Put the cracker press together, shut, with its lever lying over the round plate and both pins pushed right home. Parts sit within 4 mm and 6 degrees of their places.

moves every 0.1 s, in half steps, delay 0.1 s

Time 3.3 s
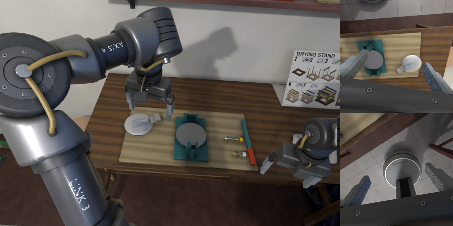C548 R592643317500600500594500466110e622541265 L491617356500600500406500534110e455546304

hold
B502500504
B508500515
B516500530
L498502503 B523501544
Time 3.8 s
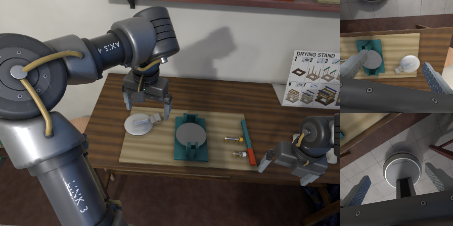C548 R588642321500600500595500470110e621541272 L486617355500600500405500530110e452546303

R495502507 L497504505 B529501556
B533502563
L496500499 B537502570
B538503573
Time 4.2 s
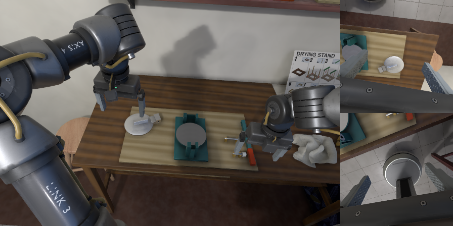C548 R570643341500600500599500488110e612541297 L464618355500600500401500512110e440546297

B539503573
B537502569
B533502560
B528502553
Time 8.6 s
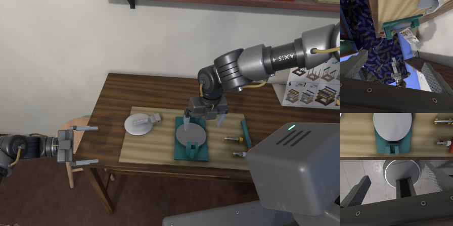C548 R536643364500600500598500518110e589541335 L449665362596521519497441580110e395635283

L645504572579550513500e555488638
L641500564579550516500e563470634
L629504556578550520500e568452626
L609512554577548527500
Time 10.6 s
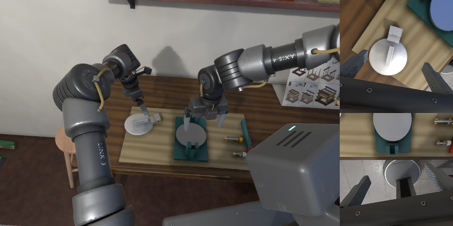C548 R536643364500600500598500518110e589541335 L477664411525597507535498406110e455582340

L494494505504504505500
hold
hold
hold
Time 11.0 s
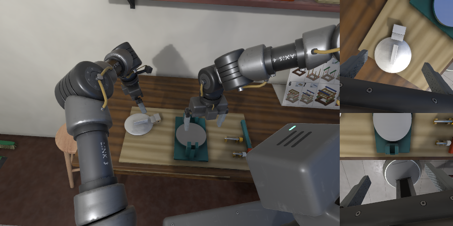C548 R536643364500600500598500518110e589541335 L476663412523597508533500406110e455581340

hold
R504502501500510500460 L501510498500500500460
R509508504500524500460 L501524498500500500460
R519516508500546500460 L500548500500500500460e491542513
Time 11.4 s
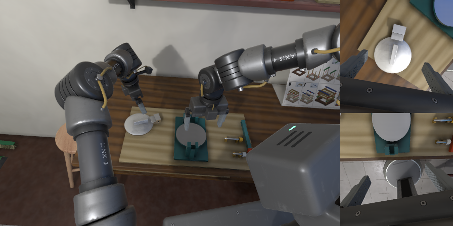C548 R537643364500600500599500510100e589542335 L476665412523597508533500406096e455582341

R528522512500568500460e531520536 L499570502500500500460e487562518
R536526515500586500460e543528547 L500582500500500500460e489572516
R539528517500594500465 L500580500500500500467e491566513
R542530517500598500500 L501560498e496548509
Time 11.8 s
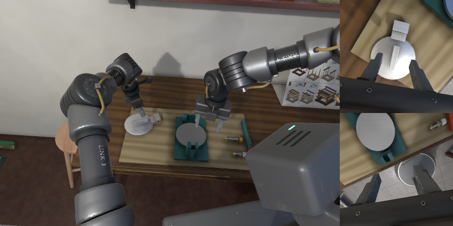C548 R543648367500600500593500464059e594545341 L476679412523597508533500406047e453592343

R540530516500598500500 L500536500e501526506
R541530514500600500500 L500516500
R541530514500600500500
R540530516500600500500
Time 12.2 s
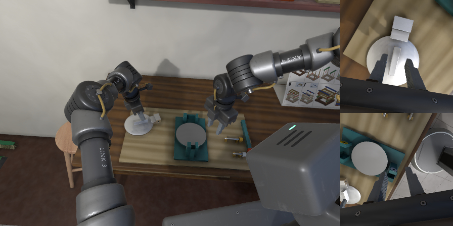C548 R552655370500600500541500409036e604552351 L476686412523597508533500406036e452599344

R540530516501600498500
R540528516501598498500e531526522
R540528516500600500500e535526520
R539528517500598500500e535528520
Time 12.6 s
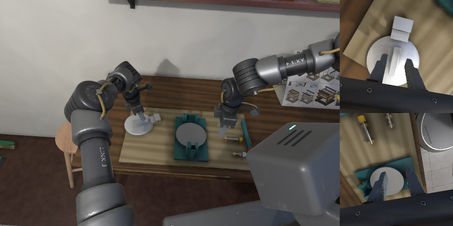C548 R560660374500600500472500404036e612558356 L476686412523597508533500406036e452599344

R540532516500598500500e539536525
R540532516500600500500e548548529
R540530516500600500500e548548526
R540530516500598500500
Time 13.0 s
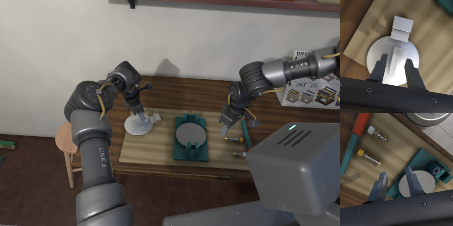C548 R568667377500600500416500445036e621567361 L476686412523597508533500406036e452599344

R539528517501598498500
R540530516501598498500
R540530516500598500500
R540530516500600500500e534530507
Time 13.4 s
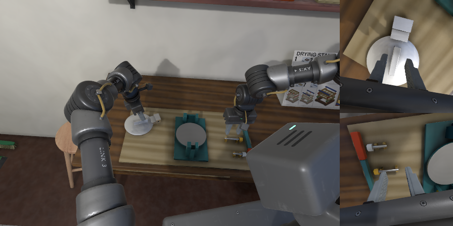C548 R575672380500600500400500502036e626572363 L476686412523597508533500406036e452599344

R540530516500600500500e531528505
R539528517500598500500e531530505
R540528516500600500500e537530504
R540530516500600500500
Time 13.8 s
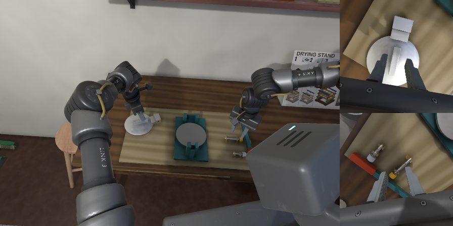C548 R584679384500600500431500573036e636580365 L476686412523597508533500406036e452599344

R540530516501598498500
R537528516501592498500
R531524515500582500500
R523518509500560500500
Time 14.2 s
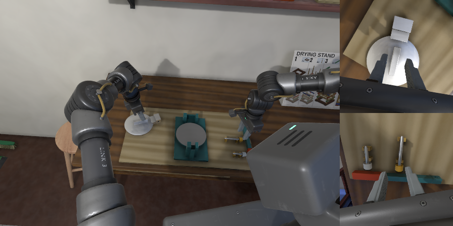C548 R592685388500600500489500599036e642587365 L476686412523597508533500406036e452599344

R515512506500536500500
R506504502500518500500
hold
hold
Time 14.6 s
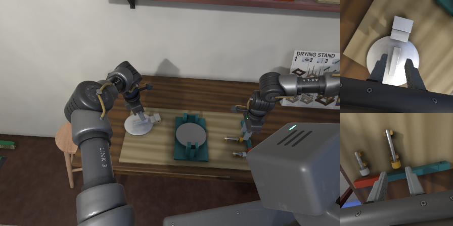C548 R594686388500600500507500600036e644589365 L476686412523597508533500406036e452599344

hold
L500510500
L500522500
R500500500 L500538500
L500544500
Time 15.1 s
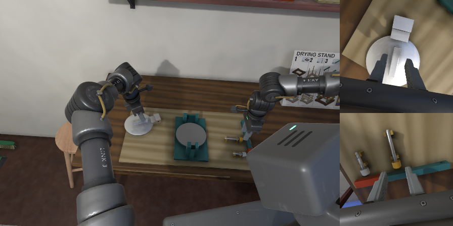C548 R594686388500600500506500600036e644589365 L476688412523597508533500406036e453602345

L500540500
L500528500500500500464
L500516500
hold
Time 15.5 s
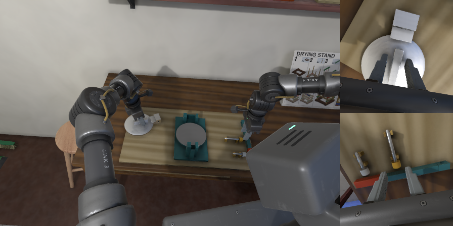C548 R594686388500600500506500600036e644589365 L476696412523597508533500406036e453606346

hold
hold
hold
L501498498
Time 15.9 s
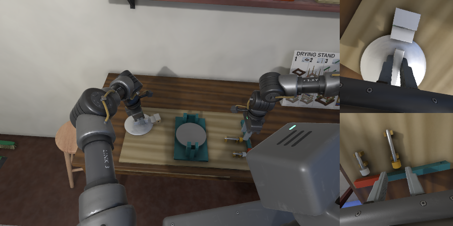C548 R594686388500600500506500600036e644589365 L476696412523597508533500406015e453606346

L501486498
L501468498
L503440500500498500500
L512422496500492500500
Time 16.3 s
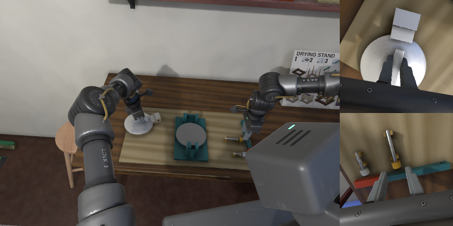C548 R594686388500600500506500600036e644589365 L476692412523597508533500406015e453604345

L534430490500480500500
L560452483500466500500
L585476476500452500500
L602484473500442500500
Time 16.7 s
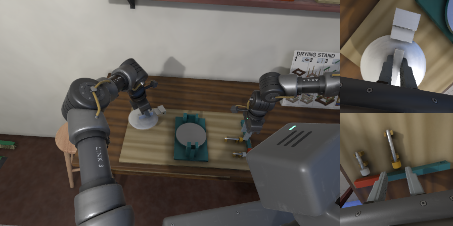C548 R594686388500600500506500600036e644589365 L487680409520597513554500416015e451595343

L609488469500438500500
L609488469500438500500
L608488468500438500500
L608490468498438499500
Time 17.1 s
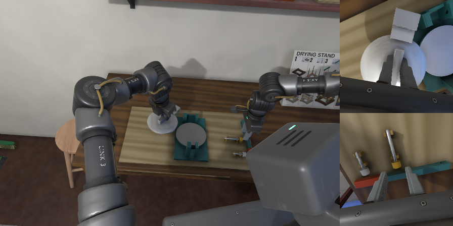C548 R594686388500600500506500600036e644589365 L506678404514597520581500442015e456596345

L605490468500438497500
L602490469500440500500e597486511
L584492473500450500500e593480506
L563496480500462500500e577484502
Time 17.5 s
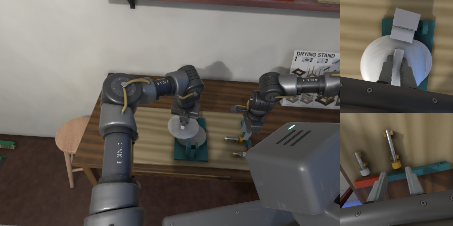C548 R594686388500600500506500600036e644589365 L528677398505597524598500480015e473595349

L535508488500478500500
L515518496500490500500
L503516500
L501506498501498498500
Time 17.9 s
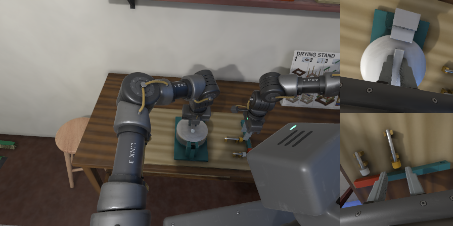C548 R594686388500600500506500600036e644589365 L534679396501597524600500495015e484595349

hold
hold
hold
L499504502
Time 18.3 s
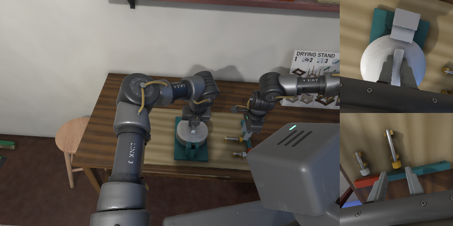C548 R594686388500600500506500600036e644589365 L535680396501597524600500495015e484595349

L499510502
L500514500
L501518498
L500524500
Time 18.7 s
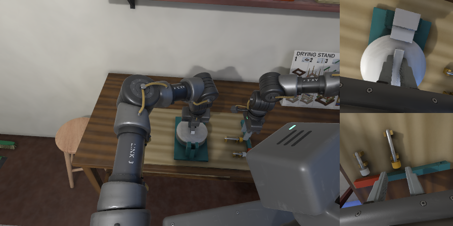C548 R594686388500600500506500600036e644589365 L535683396502597524600500495015e484597350

L500528500
L499524502
L499516502
L500506503
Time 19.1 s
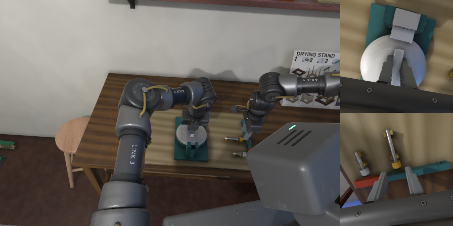C548 R594686388500600500506500600036e644589365 L534688397501597524600500495015e484601350

hold
hold
hold
R500510500e496502502
R500522500500498500500e495506504
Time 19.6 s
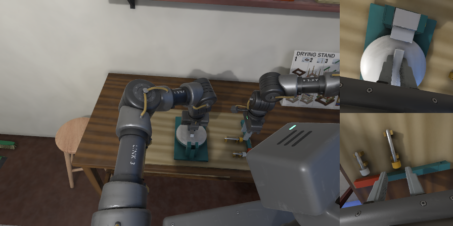C548 R594687388500600500506500600036e643590366 L535688397501597524600500495015e484601350

R500536500
R500544500500498500500
R500540500
R500530500500500500464 L500500500500500500516
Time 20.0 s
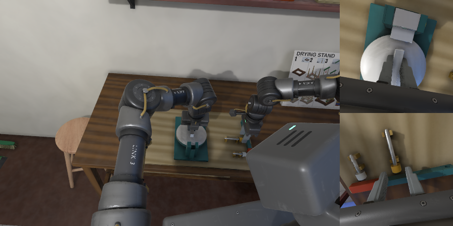C548 R594694388500600499505501600036e642594367 L535688397501597524600500495015e484601350

R500516500
hold
hold
hold
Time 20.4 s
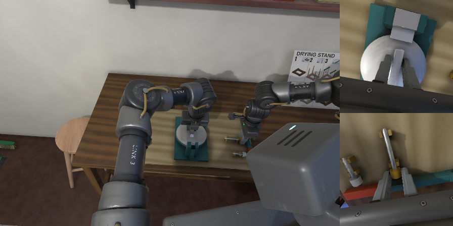C548 R594697388500600499505500600018e642596368 L535688397501597524600500495031e484601350

hold
L500496497
R500494500 L500486497
R500488500 L500472500500500500513
R497478500 L498454503502504501500
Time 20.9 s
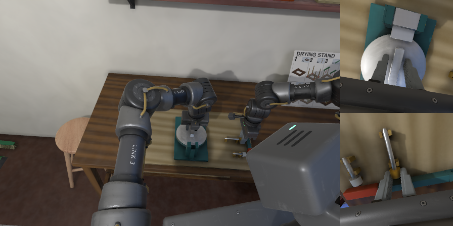C548 R594697389500600500505500600018e642595367 L535687396501597524600500495031e484600350

R496472502 L495446507504512501500
R492474509 L490460515508530499500
R483480517 L482484526515548496500
R471490528 L474498538523568492500
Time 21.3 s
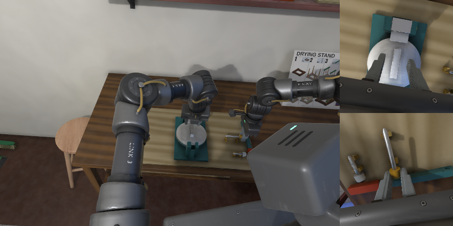C548 R593692390500600500505500600018e641592367 L533678399505596528598500481044e478594349

R462496537 L469504544526584487500
R456498542 L467504543525590481500
R455496547503498500500 L470502540523592477500
R455498547e440500512 L471500538521590473500e428536484
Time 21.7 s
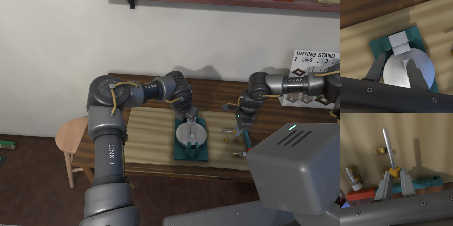C548 R585691397500600499505501600018e631593370 L527678407533588533572499430044e457599346

R455498547e437502510 L472502537516590470500e466538496
R455498547e437506510 L473502532511584471500
R456498545e438508508 L475504526507576473500
R463500540 L490512518505556479500
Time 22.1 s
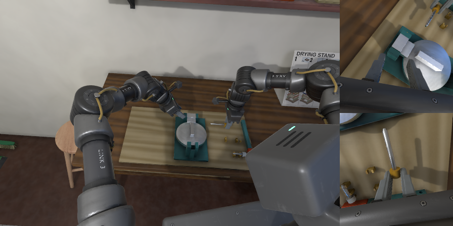C548 R576690407500600500504500600018e618594372 L521679414564576511519499402044e457607347

R467498533 L507522507502536487500
R472498522 L524534500502518494500
R476498513 L533540498
R483500507 L531536497
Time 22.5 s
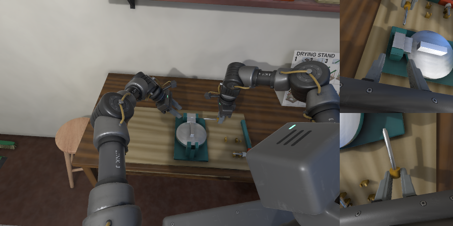C548 R570690413500600500504500600018e610596372 L522683416571571497496500400044e465614349

R486500502 L526526498500500500460
R493500500 L516514499500500500460
L506506499499500502460
R500498500 L500500500500500500460
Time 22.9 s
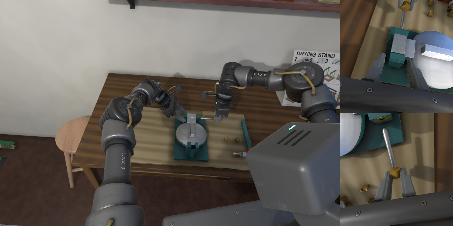C548 R567690414500600500504500600018e607596372 L528689415571571497495500400033e470619350

L498498499500500500500
hold
hold
hold
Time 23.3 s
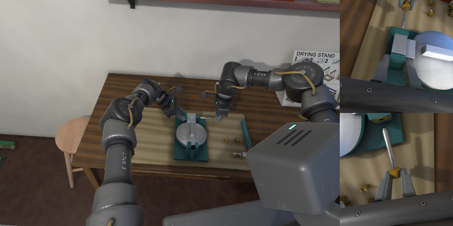C548 R567690414500600500504500600018e607596372 L528689416571571497495500400028e470618350

hold
R493498500
R486498500
R483498500
R484498499
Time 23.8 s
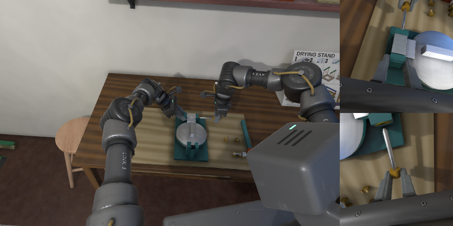C548 R565690414500600500504500600018e605597372 L528689416570571497495500400028e470618350

R483500500
R480500501
R477500501
R470498501
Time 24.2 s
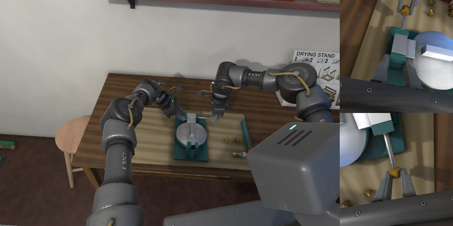C548 R562690414501600500504500600018e603597372 L528689416570571497495500400028e470618350

R461498500
R456500501
R453500501
R453500501
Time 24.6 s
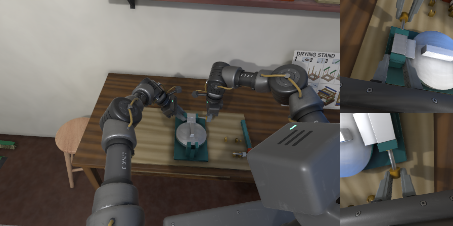C548 R555690414501600500504500600018e594599371 L528689416570571497495500400028e469618350

R456498501
R458498500
R466498500
R471498499
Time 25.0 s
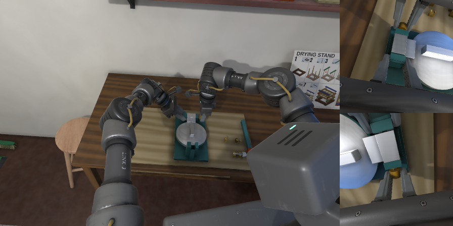C548 R548690415501600500505500600018e588600370 L528689416570571497496500400028e469618350

R476498500
R474500499
hold
R478500497499500504500
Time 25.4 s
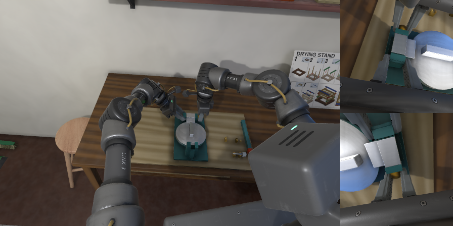C548 R546690415502600501504499600018e583602369 L527689416570571498497500400028e468618350

hold
hold
R487498498 L508498499
R492498497 L506498499
R497498498 L504498498
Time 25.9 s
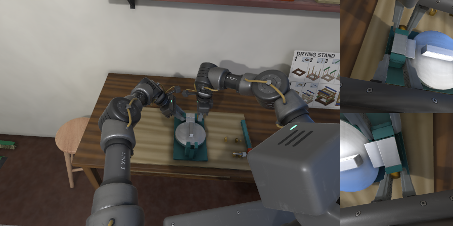C548 R546690415501600500504500600018e584602369 L526689416570571497496500400028e469618350

R501498496 L501498498
R502498497
hold
hold
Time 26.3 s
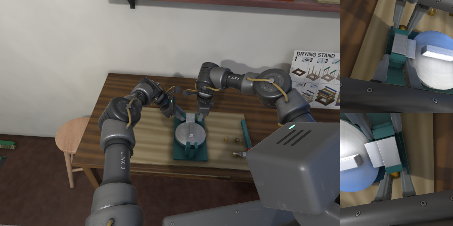C548 R546690415500600500504500600018e585601369 L526689416570571497496500400028e469618350

R501498498500500500513 L500498497501502498516
hold
hold
hold
R501500498
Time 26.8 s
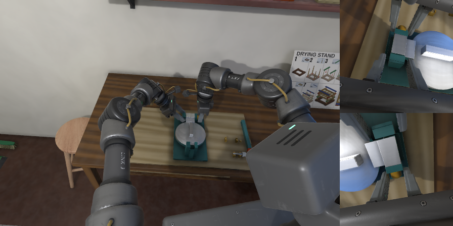C548 R546690415500600500504500600031e586601369 L527689415571571497496500400044e469618350

hold
R503494500 L494494501
R508478499 L483484500
R519464497500502500505 L467470499
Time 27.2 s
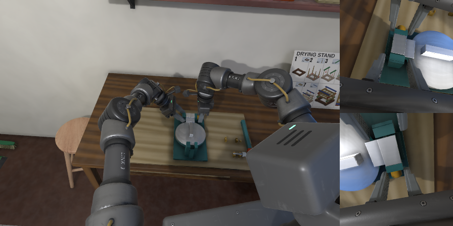C548 R547689415500600500504500600031e587600370 L526688416571571497495500400044e467617350

R531452495498508499500e530456499 L451454493
R545460488498522496500 L449450472
R560480476497544493500 L464460436
R576502465497564491500 L479470407
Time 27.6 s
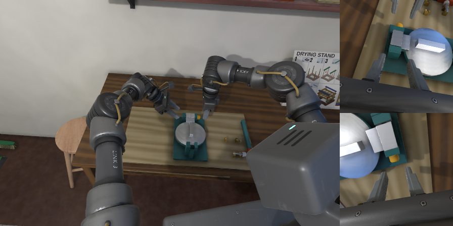C548 R554682413502600499515500599036e596593370 L517680412571571497496501400044e454608346

R593512458495580489500e585500511 L488474392
R606516452494590488500e591494505 L491474384
R610514447491594489500e593490499 L490476381498500499500
R607514445488594489500e596500496 L490478385497498500500
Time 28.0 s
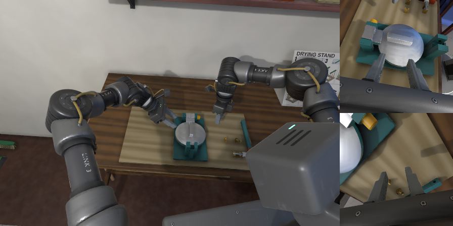C548 R573684404508599493566500575036e614592372 L514675390571571498496501400044e433600335

R604514446486594492500e602502490 L489478390
R598514451486590495500e602506486 L492482407
R586512457488578496500 L495488433
R563508469490560498500 L499492463
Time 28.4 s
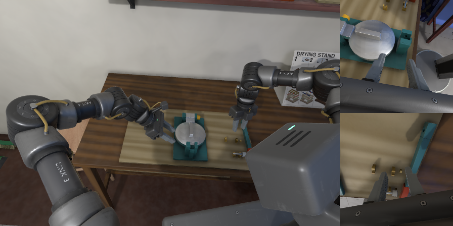C548 R593687394504598481598500521036e635594369 L513671369570571498497500400044e422597325

R541506480493540500500 L499498484
R521504488496522499500
R508502496
hold
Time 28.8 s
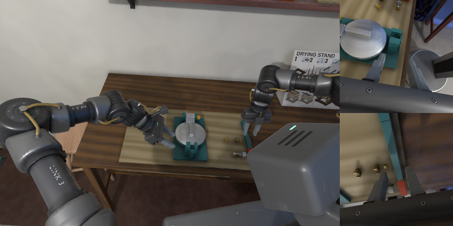C548 R601688390499597476600500495036e643596367 L512670366571571498497500400044e421597325

hold
hold
R500510500
R500522500
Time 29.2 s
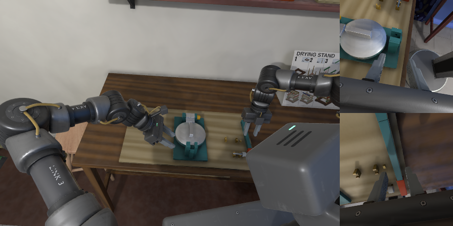C548 R601688390499597476600500495036e642596368 L512670366571571497497500400044e421597325

R500536500
R502544501
R500540500
R500530500500500500464
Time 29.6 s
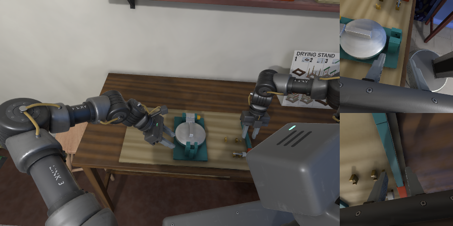C548 R601695390499597476600500495036e642602369 L512670366571571497497500400044e421597325

R500516500
hold
hold
hold
